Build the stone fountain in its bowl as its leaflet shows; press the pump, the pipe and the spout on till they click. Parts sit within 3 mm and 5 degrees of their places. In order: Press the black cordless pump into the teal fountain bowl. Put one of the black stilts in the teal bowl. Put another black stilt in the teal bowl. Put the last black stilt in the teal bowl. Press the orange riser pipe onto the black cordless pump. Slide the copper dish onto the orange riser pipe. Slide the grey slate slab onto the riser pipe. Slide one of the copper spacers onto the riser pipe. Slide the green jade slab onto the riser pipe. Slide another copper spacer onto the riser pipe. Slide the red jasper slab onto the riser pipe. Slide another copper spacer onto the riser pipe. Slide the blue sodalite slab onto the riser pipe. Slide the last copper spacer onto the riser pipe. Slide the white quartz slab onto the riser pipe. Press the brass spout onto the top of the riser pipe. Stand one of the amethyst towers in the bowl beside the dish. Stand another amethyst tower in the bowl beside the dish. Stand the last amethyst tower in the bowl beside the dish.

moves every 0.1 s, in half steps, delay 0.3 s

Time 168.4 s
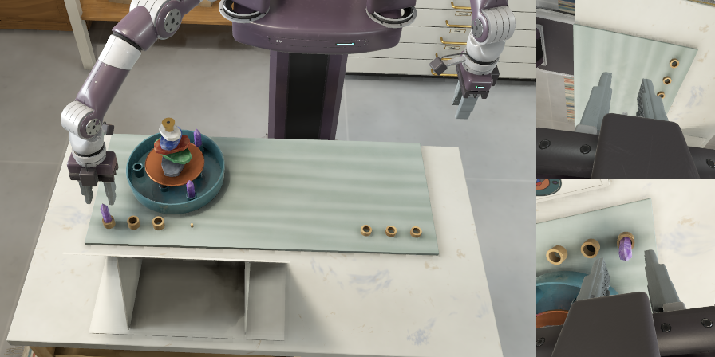C551 R408780453500599486400500502042e442696511 L607736490500600501499501400031e590640539

R499542490
R499542492500498500500
R499530494
R497514493500500502460
R497506493500500502460
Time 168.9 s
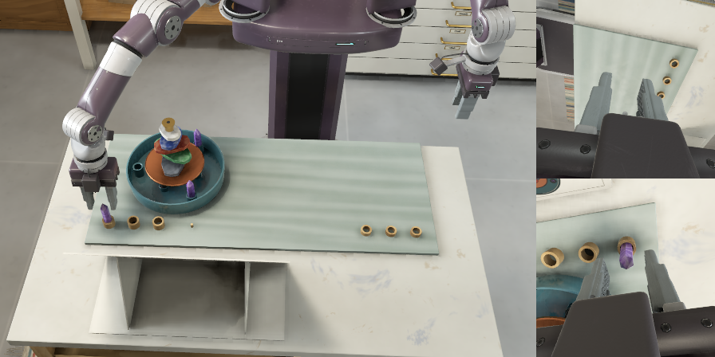C551 R408787453501599486400500497042e441702510 L607736489500600501499501400031e590641539

R499502494500500500460
hold
R499500494
R499486494
R499466496500498500500
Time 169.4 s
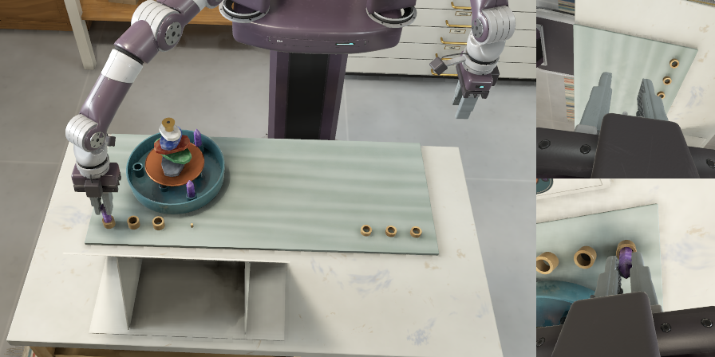C551 R408789452500599486400500497015e441703510 L607736489500600501499501400031e590641539

R505442511500494500500
R512428530502488500500
R524438560502476498500
R532458587502466498500
R536478602502462498500
